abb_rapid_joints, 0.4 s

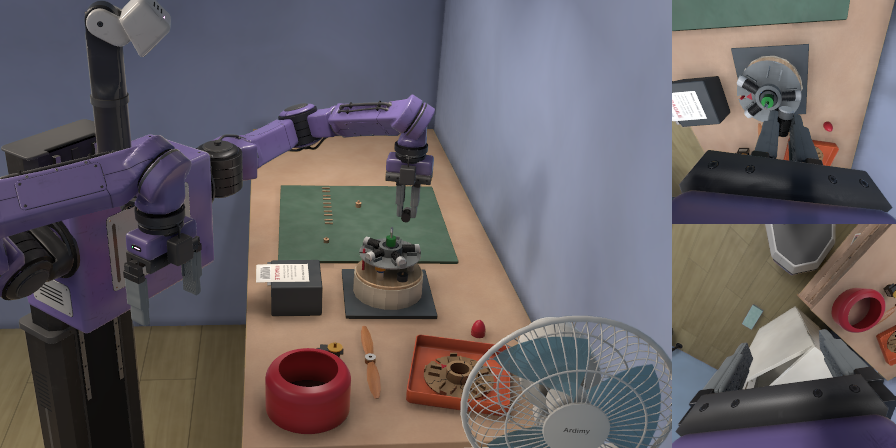R joints 152 53 63 116 -7 -121 98, 375 -199 1137, 0 0 -100, 0 100 0, 94. L joints 89 97 109 109 -33 -136 -2, 382 495 1020, 1 0 -100, 91 41 1, 19. Torso joints 699. Base. Camera 1163 -920 1803, -50 74 -45, 82 58 3
T_ROB_R: MoveAbsJ [151.6,53.0,62.7,115.5,-7.2,-121.1,98.0], vmax, fine, tool0;
T_ROB_R: g_MoveTo 94.0;
T_ROB_L: MoveAbsJ [89.3,96.8,109.3,108.6,-32.7,-136.2,-2.2], vmax, fine, tool0;
T_ROB_L: g_MoveTo 19.0;
Set_torso [699.4];
Set_base [0.0,0.0,0.0];

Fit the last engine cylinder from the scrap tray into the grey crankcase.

T_ROB_R: MoveAbsJ [151.5,53.1,62.7,115.7,-7.5,-120.9,98.0], vmax, fine, tool0;
T_ROB_L: MoveAbsJ [89.2,107.9,101.0,113.5,-42.7,-123.3,-20.9], vmax, fine, tool0;
T_ROB_L: g_MoveTo 15.1;
Set_torso [700.6];
Set_base [-0.3,0.0,0.0];
